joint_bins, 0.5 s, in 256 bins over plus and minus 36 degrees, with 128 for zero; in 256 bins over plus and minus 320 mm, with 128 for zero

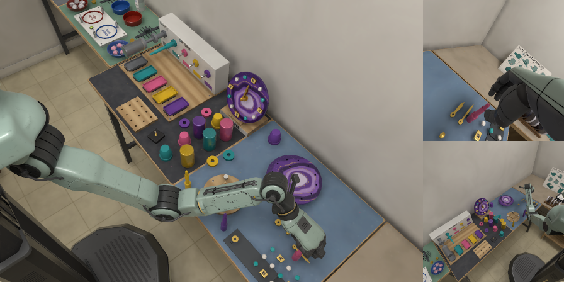R joints 40 40 79 -27 -84 35, 585 -539 156, 2 -12 -99, 15 -98 12, 34, tips 20 29 148, 31 83 150, 8 83 150, -13 49 79. Torso joints 604. Base. Camera 134 -613 1210, 36 44 -82, 78 -62 1

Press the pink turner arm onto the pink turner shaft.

128 115 104 125 160 145 77 128 128 128 128 128 128 128 128 128 128 128 128 128 128 128 128
